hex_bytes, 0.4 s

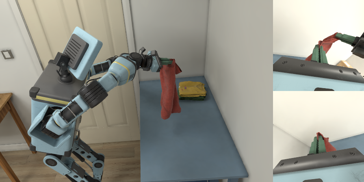R 118 611 1125, 91 27 32, 20 39 -90, 4. L 73 682 1226, 89 -5 -46, -44 -36 -82, 3. Base. Camera 1157, -6 57 82, 99 11 0

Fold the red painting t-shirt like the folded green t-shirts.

7CC80C7DB8557D5785F889407C87CE69C64C9A9FFF800800800
